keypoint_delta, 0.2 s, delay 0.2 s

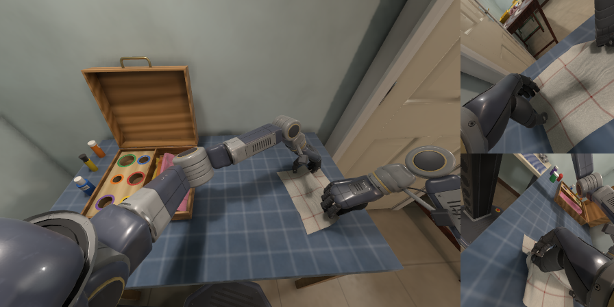R 308 471 208, 0 100 0, -100 0 -3, 0, tips 16 43 123, 22 56 125, 4 55 124, -13 51 122, -28 53 109. L 289 512 401, 2 100 1, -100 2 -7, 49, tips 15 -16 124, 21 -82 126, 4 -78 125, -13 -82 122, -28 -90 109. Base. Head 14 46. Camera 533, 0 72 69, 100 0 0

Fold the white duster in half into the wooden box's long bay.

Rt501508497i499492497m500499499r500500500l500500500 L500500500512500501488500499t500496500i500508500m500508500r500508500l500500500 B500500500
